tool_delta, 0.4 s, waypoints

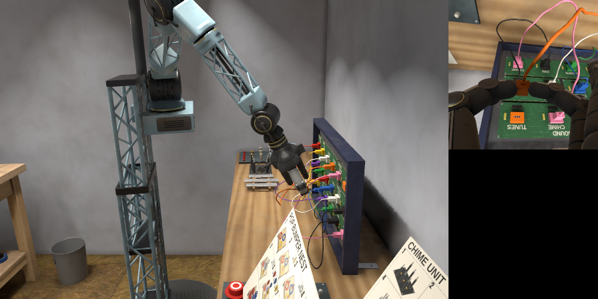R 242 475 1120, 44 90 4, 0 -4 100, 14, tips 0 -20 158, 30 101 174, 0 17 159, -30 95 176. Base. Camera 753, -1 28 96, 100 5 0

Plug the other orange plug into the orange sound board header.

R469498519500500500487t500510494i500500500m500486494r500500500 B500500500
